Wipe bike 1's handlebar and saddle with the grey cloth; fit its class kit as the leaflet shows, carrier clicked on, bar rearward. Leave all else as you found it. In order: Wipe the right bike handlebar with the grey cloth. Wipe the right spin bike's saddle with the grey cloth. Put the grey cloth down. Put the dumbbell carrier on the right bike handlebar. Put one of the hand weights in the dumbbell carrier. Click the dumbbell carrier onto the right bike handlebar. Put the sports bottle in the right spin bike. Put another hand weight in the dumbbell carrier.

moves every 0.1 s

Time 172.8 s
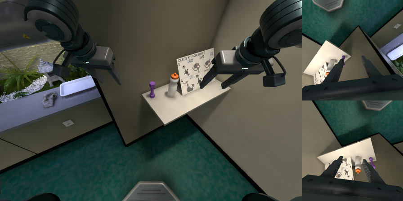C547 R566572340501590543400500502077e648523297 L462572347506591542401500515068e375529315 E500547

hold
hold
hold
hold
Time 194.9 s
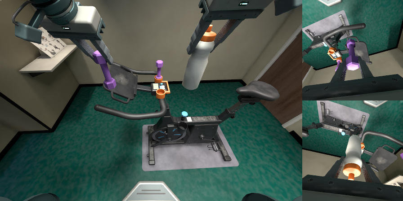C547 R545540348492588547401500484063e630504305 L461550348508587548401500516039e376518312 E500547

hold
hold
hold
hold
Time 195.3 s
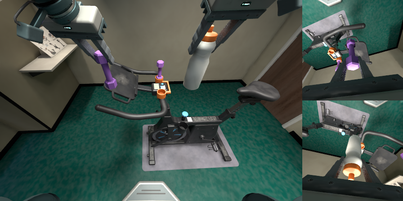C547 R546540348492588547401500484063e631504305 L462549347508587548401500516039e377517312 E500547

hold
hold
R504518504500501500500
R511539509500502500500
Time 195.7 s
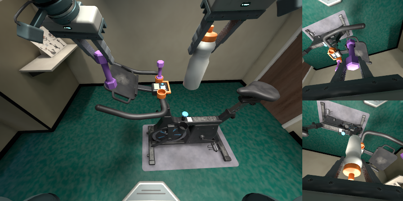C547 R546541348493588547401500484063e632505305 L462549348508587548401500516039e377517312 E500547

R516556514500503500500
R518560515499504500500 L505499500
R516561515499504500500e514537506 L519505508500503500500
R516561515499504500500e513537504 L534513517500506500500
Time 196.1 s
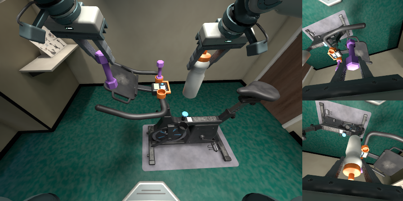C547 R551561354494588548401500488063e637517307 L464550348508587548401500517039e378518313 E500547

R515561515500503500500e512537503 L547519524500508500500
R517561515500503500500e511538502 L553521528500508500500
R517561515499503500500e510538502 L554521528500508500500
R516561515499504500500e509538502 L554521528500509500500
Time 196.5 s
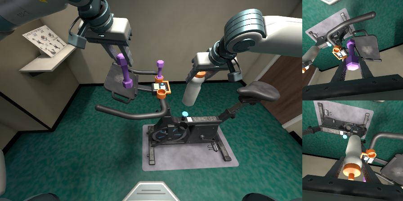C547 R556582360496588548400500492063e641530307 L480557358512588547403500525039e390521324 E500547

R515561515499504499500e506536503 L553521527501509500500
R515560515500504499500e505536502 L553521528501509499500
R515560515500504500500e504537501 L553521528501509499500
R515560515500504500500e504534500 L554521528500509499500
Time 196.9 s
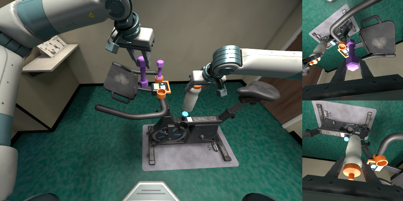C547 R562603366499588548400500497063e643542308 L498565368517588545406500535039e404526332 E500547

R515561515499503500500 L554521528500509500500
R516561516499503500500 L552522527500508500500
R515561516499503500500 L544523523501507500500
R515561515500504499500e498531502 L534525518501506499500
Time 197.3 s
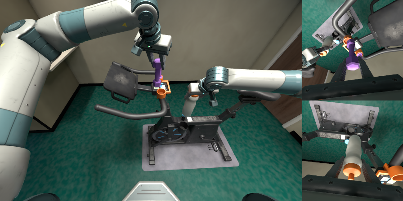C547 R567624372500588547400500501063e644553307 L515573377521588543410500544039e419531338 E500547

R515560515500504499500e495531503 L521527510
R515560515500504499500e494531503 L509528504
R514560516500504500500e492531504 L502526500
R514560516500504500500e490531505 L499520499
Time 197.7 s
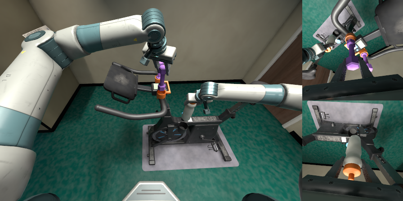C547 R572646377503588547400500505063e643564308 L521583380523587543412501547039e422538340 E500547

R514559515500503500500e489530505 L499517498
R513558513499503499500e488531505 L499515498
R510551509e488527505 L499515498
R505543506e488524505 L498514498
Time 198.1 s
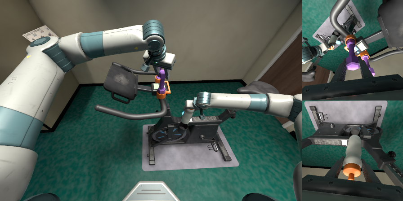C547 R576667382504589546400500509063e639574309 L521590380523587543412501547039e422542340 E500547

R502536503e490519504 L498514498
R500532500e490520503 L498513497
R499521499e492513503 L498509497
Re495508502 L499504498
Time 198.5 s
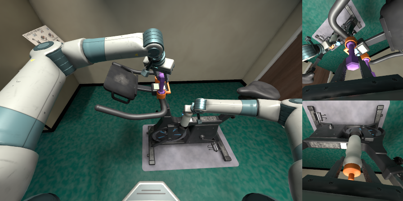C547 R577679383505589546400501509063e637581309 L521595380523587543412501547039e422545341 E500547

hold
hold
hold
hold
hold
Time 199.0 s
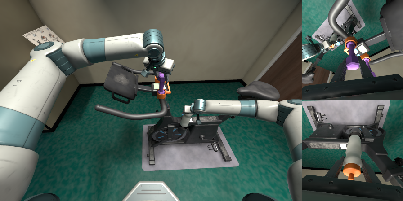C547 R577680383505589546400501509063e637581310 L521595381523587543412501547039e422545341 E500547

R500497500
hold
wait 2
L499502499500501500529
hold
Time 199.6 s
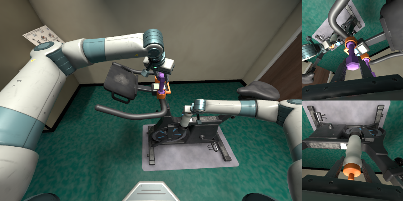C547 R577680384505589546400501509063e637581310 L521595381523587543412501547044e422545341 E500547

hold
L499499498500500500500
L498496497
L495485491
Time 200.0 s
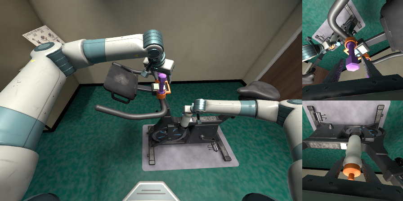C547 R577680384505589546400501509063e637581309 L521595380523588542412501547068e422545341 E500547

L491473485
L486465481
L480465479500498500500
L468468477499495500500
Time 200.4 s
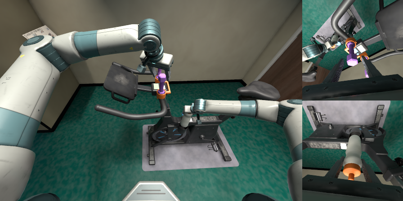C547 R577680384505589546400501509063e637581309 L518587376523587543412500547068e418539339 E500547

R499498499 L456473475499492500500
R498504498 L446477474498489501500
R497510498 L440480473498488501500
R498514498e493509503 L438482473498488501500
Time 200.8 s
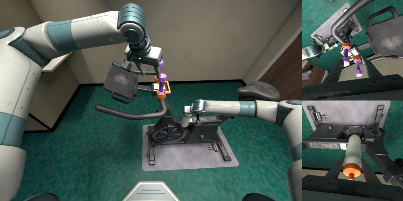C547 R577682384505589546400501509063e636582310 L502578368518588544407501537068e406534335 E500547

R499515498e493508503 L438483473498488501500
R499514498e493508503 L438483473498488501500
R499515498e494509502 L437483473498488501500
R499519499e492512502 L437483473498488501500
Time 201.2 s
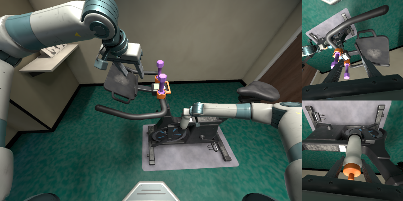C547 R577688384505589546400501509063e634586310 L482573359512589545403501524068e391530327 E500547

R499525499e490516502 L437483473498487500500
R500529499e488519502 L438483473498487501500
R499530498e488519502 L438483473498488501500
R500527498e489517501 L438483472498488501500
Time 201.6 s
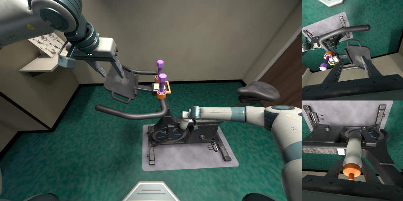C547 R577698384505589546400501509063e632591310 L462567351505589545401501510068e376527315 E500547

R500523498e489515502 L438483472498488501500
R500518498e491512501 L438483472498487500500
R500513499e492509502 L441484474498488500500
R500507499e494506502 L458488481498491500500
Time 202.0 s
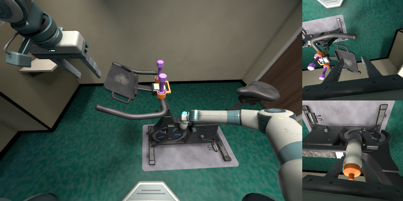C547 R577705384505589546400501509063e629595311 L441561342500590544400501496068e362527301 E500547

Re496504501 L477493489
hold
hold
hold
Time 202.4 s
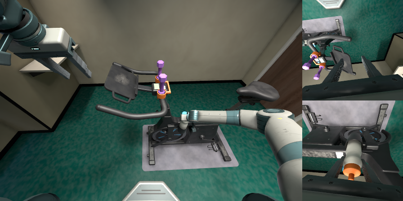C547 R578705385505589546400501509063e629596311 L436560340498591542400501492068e359527297 E500547

hold
hold
hold
L501499501
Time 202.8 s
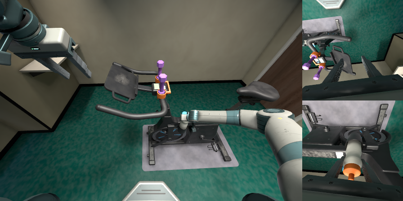C547 R578705385505589546400501509063e629596311 L436560340497591542400501492068e359527297 E500547

L502500502
hold
hold
hold
R500498499500500500500
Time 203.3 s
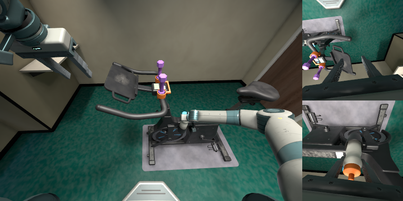C547 R578705385505589546400501509063e629596311 L436560341497591542400501492068e360527297 E500547

hold
hold
L500498498
hold
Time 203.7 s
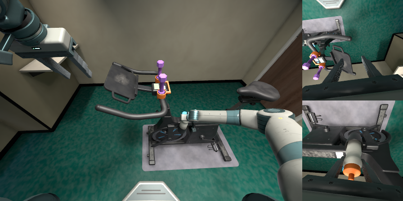C547 R577705384505589546400501509063e629596310 L436560341497591542400501492068e359527297 E500547

R500497498
R500497499
hold
hold
